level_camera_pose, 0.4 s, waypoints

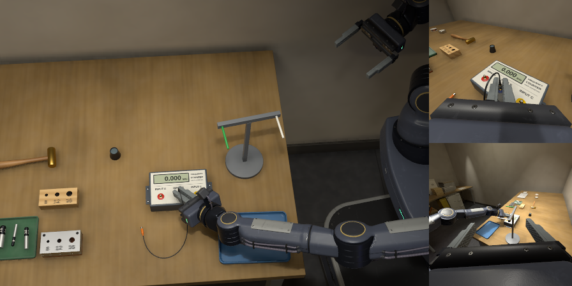R 368 1231 928, -79 22 -57, -59 -1 81, 110. L -89 1555 695, -64 42 65, 75 13 65, 8. Camera 2423, 1 88 48, 100 -1 0
R592808482421522443441499581110 L478889424436542565575513565008

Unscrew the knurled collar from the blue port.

L478889424425542550558507581000
